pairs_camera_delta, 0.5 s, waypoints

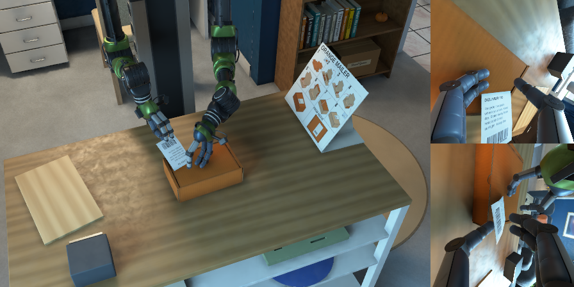R -170 -21 1607, 54 84 0, 39 -25 -89, 24, tips 0 -21 145, 12 20 147, -12 19 146. L -68 66 1565, -30 91 29, -53 9 -84, 43, tips 0 29 146, 12 -31 148, -12 -31 148. Base. Camera 1241, -2 -72 -70

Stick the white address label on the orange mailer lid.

R: position x=-61 y=+0 z=-39 rotation rx=-2.1 ry=+0.2 rz=-0.4 grip=-1 thumb thumb_x=+0 thumb_y=+0 thumb_z=+1 index index_x=+0 index_y=+0 index_z=-1 middle middle_x=+0 middle_y=-1 middle_z=+0 | L: position x=-20 y=-28 z=+38 rotation rx=+0.5 ry=-0.3 rz=+0.3 grip=+5 thumb thumb_x=+0 thumb_y=+0 thumb_z=+0 index index_x=+0 index_y=-8 index_z=+0 middle middle_x=+0 middle_y=-1 middle_z=-1 | base forward=+0 left=+0 turn_left=+0.0
